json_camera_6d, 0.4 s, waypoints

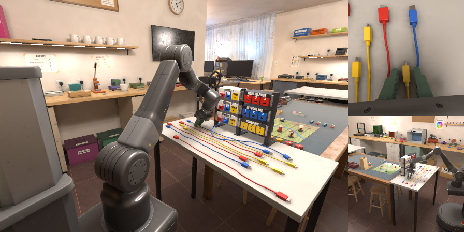R 154 55 1075, -29 71 64, 80 -19 57, 26. Base. Camera 399, 0 -95 -30
{"arm": {"position": [0.154, 0.055, 1.075], "rotation": [-0.523, -0.682, 0.512, 0.801, -0.187, 0.569], "gripper": 0.026}, "base": [0.000, 0.000, 0.000]}

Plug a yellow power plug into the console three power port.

{"arm": {"position": [0.154, 0.056, 1.075], "rotation": [-0.523, -0.682, 0.512, 0.801, -0.187, 0.569], "gripper": 0.000}, "base": [0.000, 0.000, 0.000]}
